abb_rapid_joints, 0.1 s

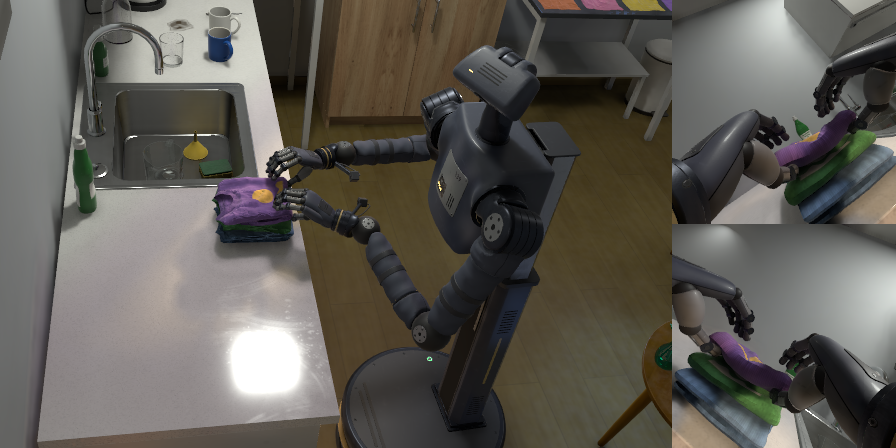R joints -27 34 12 122 -49 12 86, 473 -284 100, 81 31 -50, 47 18 86, 40, tips 15 20 124, 21 74 125, 4 74 125, -13 75 122, -28 77 109. L joints 20 3 -68 103 -63 -46 74, 477 -176 101, 77 -40 -50, -45 22 -87, 40, tips 15 -20 124, 21 -74 125, 4 -74 125, -12 -75 121, -28 -77 109. Torso joints 754. Base. Camera 842 1321 1434, -24 -71 -66, -97 23 11
T_ROB_R: MoveAbsJ [-27.1,33.8,11.9,122.1,-48.9,12.3,85.7], vmax, fine, tool0;
T_ROB_R: g_MoveTo 39.8;
T_ROB_R: Set_thumb [14.8,19.6,124.1];
T_ROB_R: Set_index [20.9,74.4,124.9];
T_ROB_R: Set_middle [4.0,74.4,124.9];
T_ROB_R: Set_ring [-12.6,74.6,121.6];
T_ROB_R: Set_little [-27.6,76.6,109.2];
T_ROB_L: MoveAbsJ [20.3,3.3,-68.1,103.0,-62.6,-45.8,73.8], vmax, fine, tool0;
T_ROB_L: g_MoveTo 39.7;
T_ROB_L: Set_thumb [14.7,-19.5,124.4];
T_ROB_L: Set_index [21.2,-74.0,125.4];
T_ROB_L: Set_middle [4.1,-74.4,125.0];
T_ROB_L: Set_ring [-12.4,-74.5,121.4];
T_ROB_L: Set_little [-27.7,-76.5,109.3];
Set_torso [754.1];
Set_base [0.0,0.0,0.0];

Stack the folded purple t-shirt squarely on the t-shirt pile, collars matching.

T_ROB_R: MoveAbsJ [-30.1,31.2,14.8,123.7,-51.1,14.8,87.0], vmax, fine, tool0;
T_ROB_R: g_MoveTo 40.9;
T_ROB_R: Set_thumb [14.9,19.4,124.1];
T_ROB_R: Set_index [20.8,74.5,124.9];
T_ROB_R: Set_middle [4.1,74.5,124.9];
T_ROB_R: Set_ring [-12.6,75.6,121.6];
T_ROB_R: Set_little [-27.6,76.8,109.1];
T_ROB_L: MoveAbsJ [19.1,4.4,-69.3,105.3,-63.3,-47.1,73.3], vmax, fine, tool0;
T_ROB_L: g_MoveTo 40.8;
T_ROB_L: Set_thumb [14.9,-19.0,124.3];
T_ROB_L: Set_index [21.2,-74.4,125.3];
T_ROB_L: Set_middle [4.2,-74.5,125.0];
T_ROB_L: Set_ring [-12.4,-75.0,121.4];
T_ROB_L: Set_little [-27.8,-76.9,109.3];
Set_base [-0.1,0.0,0.0];
